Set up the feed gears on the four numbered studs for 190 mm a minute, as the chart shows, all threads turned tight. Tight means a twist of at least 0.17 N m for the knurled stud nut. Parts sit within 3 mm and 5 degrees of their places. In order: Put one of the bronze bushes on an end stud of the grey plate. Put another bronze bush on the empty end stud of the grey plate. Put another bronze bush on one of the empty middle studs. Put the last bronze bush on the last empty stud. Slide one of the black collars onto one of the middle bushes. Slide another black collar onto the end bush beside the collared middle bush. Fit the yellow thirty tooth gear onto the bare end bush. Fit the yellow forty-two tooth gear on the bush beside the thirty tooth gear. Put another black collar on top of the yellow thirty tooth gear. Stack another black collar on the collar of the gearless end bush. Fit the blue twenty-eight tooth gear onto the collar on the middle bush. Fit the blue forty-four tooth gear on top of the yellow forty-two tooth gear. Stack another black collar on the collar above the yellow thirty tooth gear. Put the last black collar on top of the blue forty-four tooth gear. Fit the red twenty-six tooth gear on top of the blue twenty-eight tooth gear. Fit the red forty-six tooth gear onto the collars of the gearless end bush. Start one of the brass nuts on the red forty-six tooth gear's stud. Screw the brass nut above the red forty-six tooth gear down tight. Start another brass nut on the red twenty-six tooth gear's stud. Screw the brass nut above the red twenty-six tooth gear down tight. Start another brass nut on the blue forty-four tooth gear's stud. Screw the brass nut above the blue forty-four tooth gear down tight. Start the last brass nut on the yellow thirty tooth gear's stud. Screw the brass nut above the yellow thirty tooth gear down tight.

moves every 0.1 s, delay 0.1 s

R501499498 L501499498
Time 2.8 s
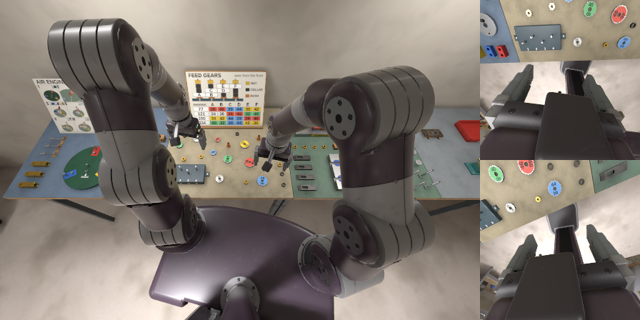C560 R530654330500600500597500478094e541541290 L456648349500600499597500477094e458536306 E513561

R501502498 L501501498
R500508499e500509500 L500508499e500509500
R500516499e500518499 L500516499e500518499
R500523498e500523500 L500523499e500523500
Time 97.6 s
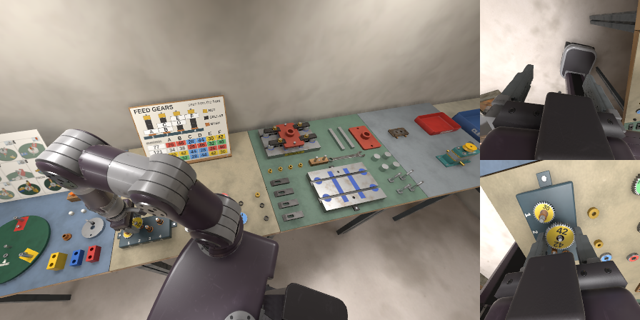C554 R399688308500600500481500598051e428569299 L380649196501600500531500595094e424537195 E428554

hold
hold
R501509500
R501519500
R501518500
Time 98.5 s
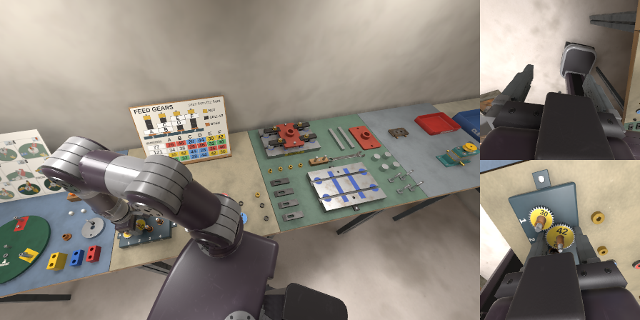C554 R399695308500600500481500598051e425574300 L380649196501600500531500595094e424537195 E428554

R501499500
R501500500500500500510
R501500500500500500509
hold
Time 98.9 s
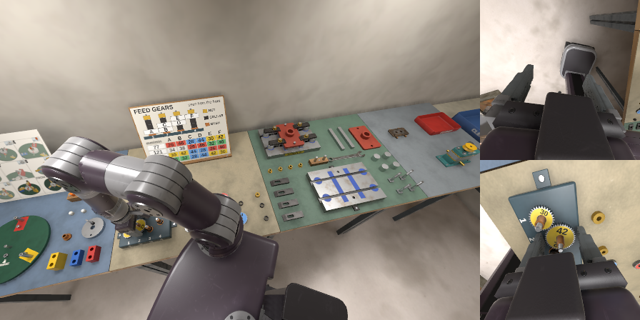C554 R399695308500600500481500598062e425574300 L380649196501600500531500595094e423537195 E428554

hold
R501497501
R500486502
R499474506500500500497
R495466518
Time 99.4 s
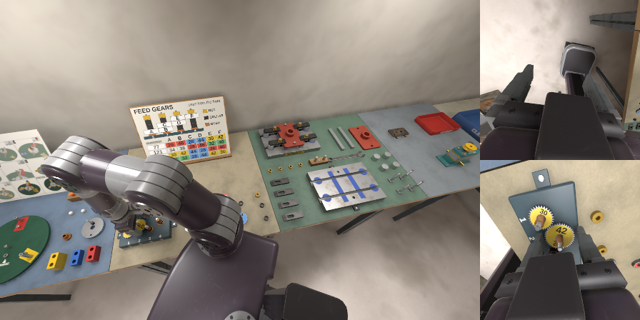C554 R399693308500600500481500598060e426572300 L380649196501600500531500595094e424537195 E428554

R490464531499500500494
R486473544
R483485551500500500494
R483497554
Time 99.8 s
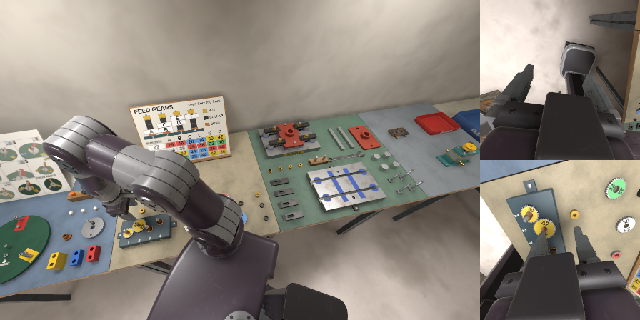C554 R394680320499600499481501598051e431565306 L380649196501600500531499595094e423537195 E428554

R483504555501500500494
R483510554
R483514552501500500496
R484520551
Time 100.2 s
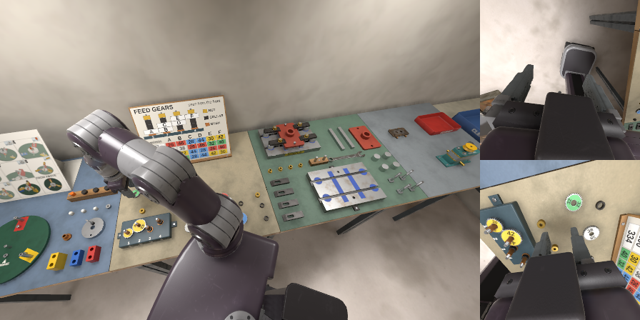C554 R388681342500600499481501598039e429573318 L380649196501600500531500595094e424537195 E428554

R485524548
R489525537
R493523524
R497514511
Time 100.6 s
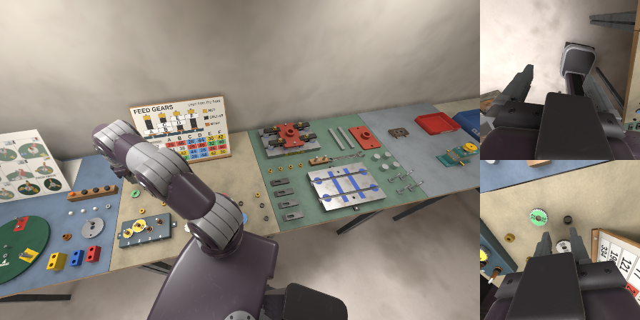C554 R382690361501600499481501598035e426591328 L380649196501600500531500595094e424537194 E428554

R499505503
hold
hold
hold
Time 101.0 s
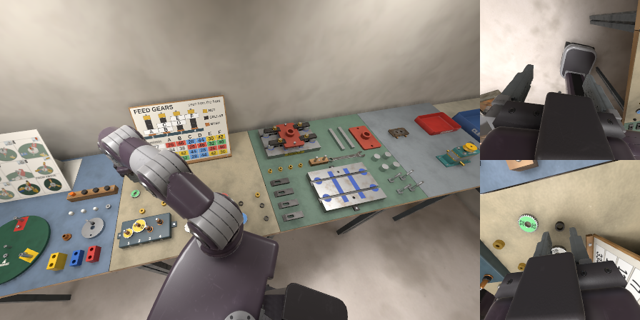C554 R381693365500600500481500598035e425596330 L380649196501600500531500595094e424537195 E428554

hold
hold
R501499498
hold
hold
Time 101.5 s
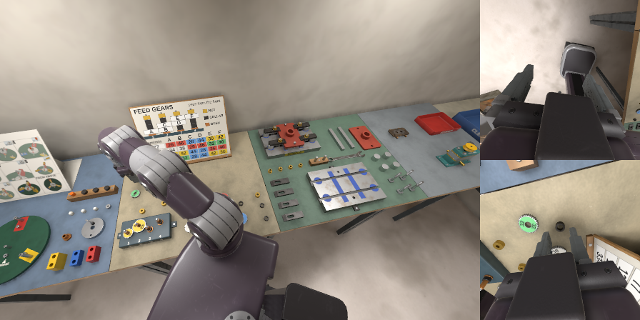C554 R381694364500600500481500598035e425596330 L380649196501600500531500595094e424537194 E428554

hold
R501514500
R501528500
R501526500
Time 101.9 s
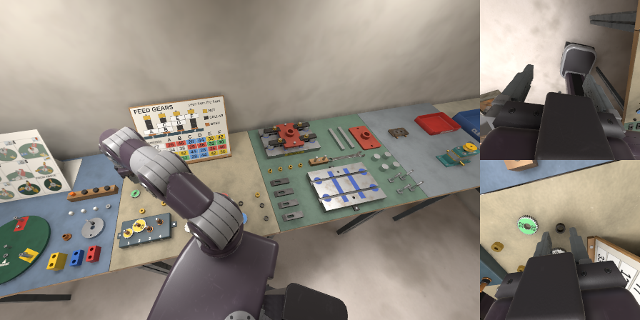C554 R380697364500600500481500598035e425597330 L380649196501600500531500595094e423537195 E428554

R501515500
hold
R501501499
hold
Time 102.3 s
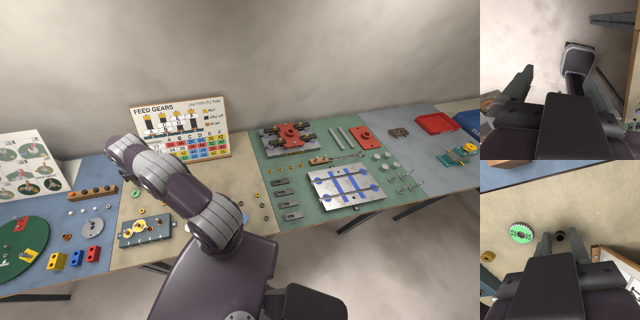C554 R381703364500600500481500598035e424604331 L380649196501600500531500595094e424537194 E428554

R501499499500500500465
hold
hold
hold
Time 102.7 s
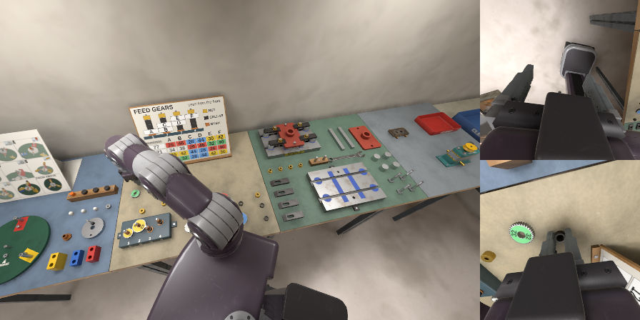C554 R381703364500600500481500598020e424604331 L380649196501600500531500595094e424537194 E428554

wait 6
R503494488500501500500
R505488476
R507482463500501500500
R509479454
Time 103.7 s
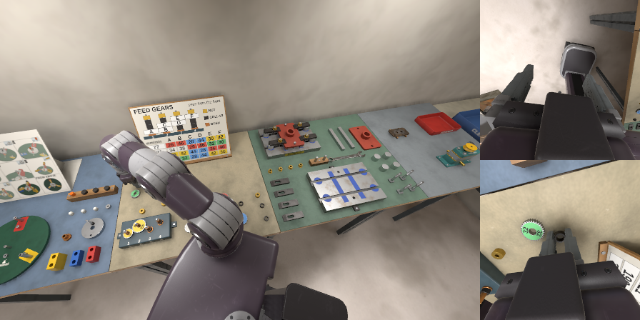C554 R382701358500600500482500598020e424599328 L380649196501600500531500595094e424537194 E428554

R509478450500501500500
R509478449
R509479449499501499500
R509480449
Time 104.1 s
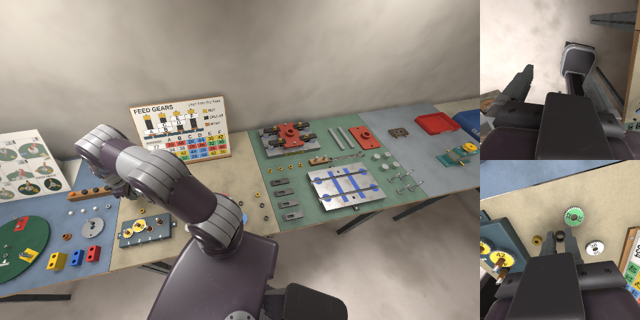C554 R384692338499600501483499599020e424583318 L380649196501600500531500595094e424537195 E428554

R509481449
R509482448499501500500
R510483448
R510486449499501499500
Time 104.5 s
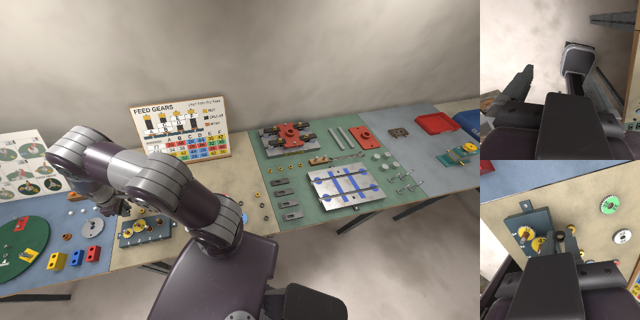C554 R388685316499600501484499599020e426572305 L380649196501600500531500595094e424537195 E428554

R508494458499501499500
R506502470
R503503484
hold
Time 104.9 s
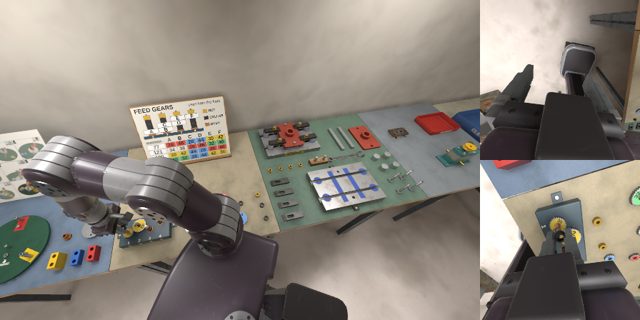C554 R390683301500600501485500599020e427567295 L380649196501600500531500595094e423537195 E428554

hold
hold
hold
hold
R501506500
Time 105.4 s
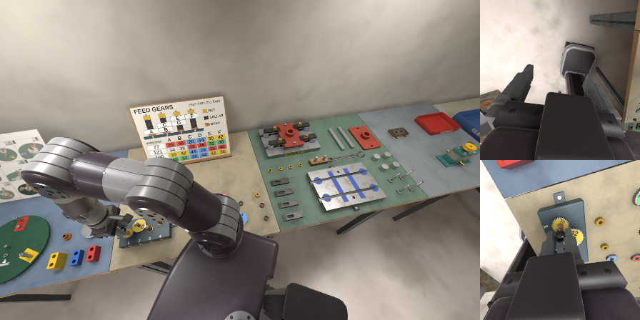C554 R390683300500600500485500599020e427567294 L380649196501600500531500595094e423537195 E428554

R501513500
R501513500
R501509500
hold
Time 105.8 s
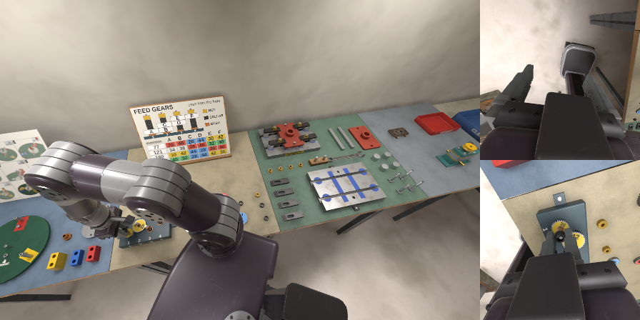C554 R390687300501600500485500599020e425571294 L380649196501600500531500595094e424537195 E428554

hold
hold
hold
R502500500
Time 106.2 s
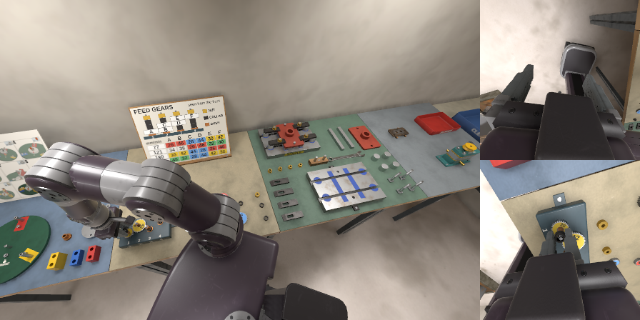C554 R389688301500600500485500599020e424571294 L379649196501600500531500595094e423537195 E428554

R502497501
hold
R501499500
R501502499
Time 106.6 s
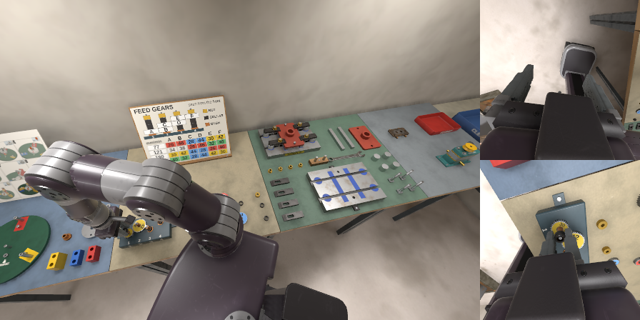C554 R390687301500600500485500599020e425570294 L380649196501600500531500595094e424537195 E428554

R501503500
R501503500
hold
hold
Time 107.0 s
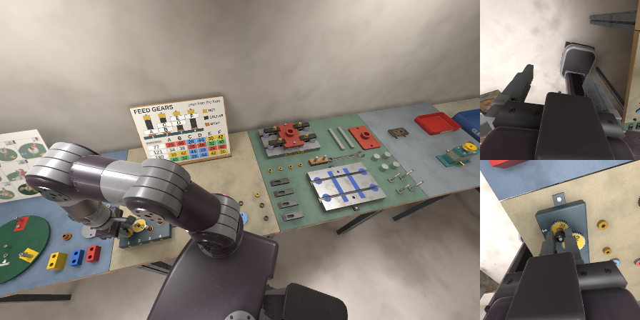C554 R390688301500600500485500599020e424571294 L380649196501600500531500595094e423537195 E428554

hold
R501505500
R501511500
R501510500
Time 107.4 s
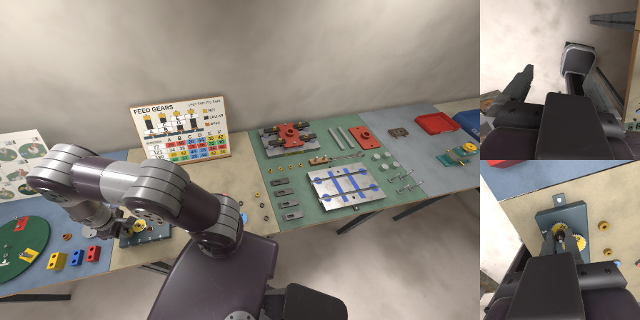C554 R390690301500600500485500599020e424572294 L380649196501600500531500595094e423537195 E428554

R501506500
hold
R501500500
hold
hold
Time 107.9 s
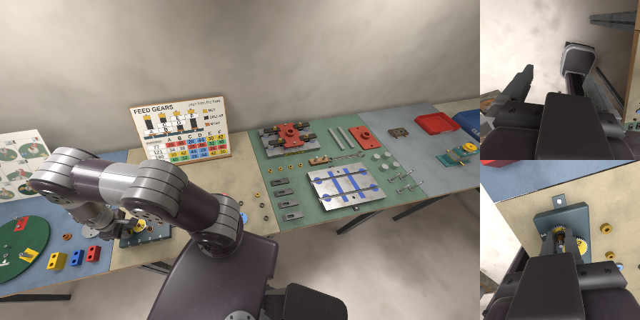C554 R390693301500600500485500599020e423575295 L380649196501600500531500595094e423537195 E428554

hold
hold
R501500501
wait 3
R501500500500500500510
R501500500500500500509
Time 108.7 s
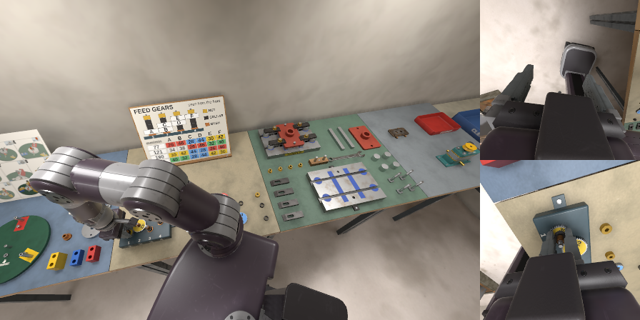C554 R390693301500600500485500599020e423575295 L380649196501600500531500595094e423537195 E428554

hold
hold
R503494501
R505484503
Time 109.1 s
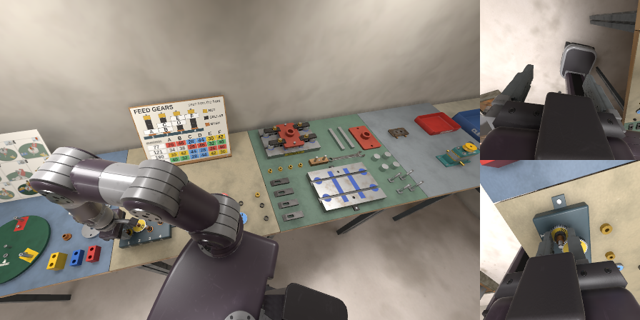C554 R390693301500600500485500599029e423575295 L380649196501600500531500595094e424537195 E428554

R513476509
R523473517
R532476524
R538483527
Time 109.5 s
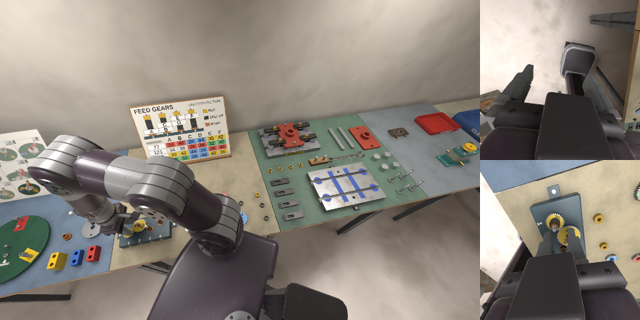C554 R395685304500600500485500599029e429567297 L380649196501600500531499595094e424537195 E428554

R540490529
R540495529
R537500526
R530504521
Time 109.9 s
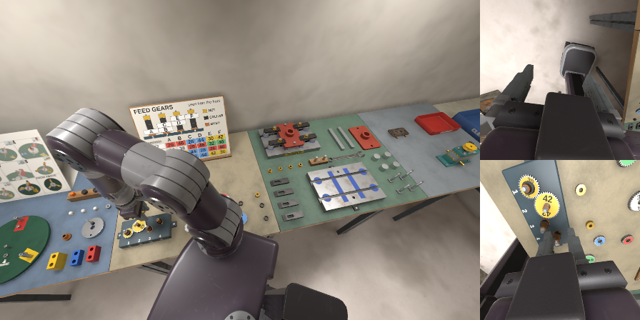C554 R410680316500600499485500599029e438560304 L380649196501600500531499595094e423537195 E428554

R519505513
R509503506
hold
hold
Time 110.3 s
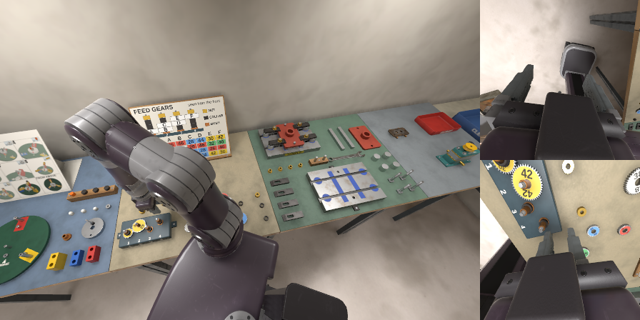C554 R419681321500600499485501599029e441559309 L379649196501600500531500595094e423537195 E428554

hold
B500504497
B501514487
B502528473
